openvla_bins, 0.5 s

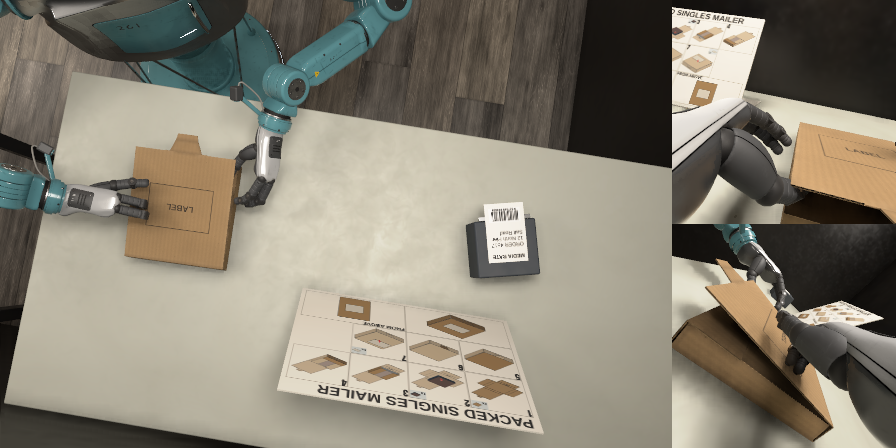R -406 -32 1126, 37 16 92, 90 18 -39, 0, tips 64 95 80, 23 72 101, 5 75 106. L -197 -75 1111, -70 48 54, -39 -88 28, 44, tips 13 -18 124, 21 -77 125, 4 -77 125. Base. Camera 1160, 0 -8 -100

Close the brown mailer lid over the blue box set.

128 127 134 128 128 128 0 128 128 128 128 128 128 128 127 128 139 131 127 128 128 128 123 130 129 129 128 128 128 128 128 128 128 128 128
